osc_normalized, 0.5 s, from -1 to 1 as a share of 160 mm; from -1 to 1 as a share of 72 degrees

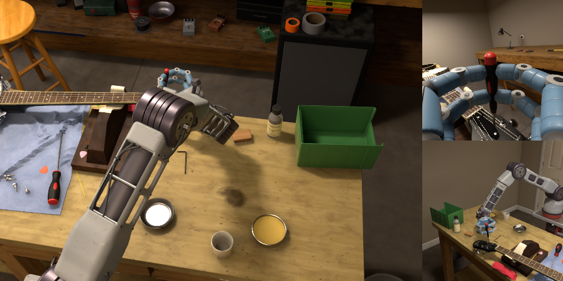R 980 11 184, 55 82 13, 83 -53 -14, 9, tips 18 -13 130, 18 12 130, -18 9 131, -18 -10 131. Base. Camera 4 -371 1194, 60 15 -79, 21 -98 -2

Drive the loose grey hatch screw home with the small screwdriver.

[-0.014, -0.009, 0.002, 0.011, -0.069, 0.373, 1.00, 0.000, 0.000, 0.000, -0.006, -0.002, -0.003, 0.000, 0.000, 0.000, 0.000, 0.000, 0.000, 0.000, 0.000, 0.000]
